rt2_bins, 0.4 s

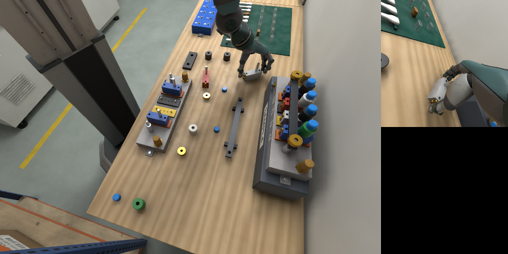R 475 413 30, 16 -10 -98, 52 85 0, 79, tips 15 0 124, 21 94 126, 4 94 125. Base. Camera 679 -115 524, -37 34 -86, 73 68 -5

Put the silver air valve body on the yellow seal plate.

0 128 128 126 128 128 128 51 128 130 128 128 126 128 128 125 128 128 128 128
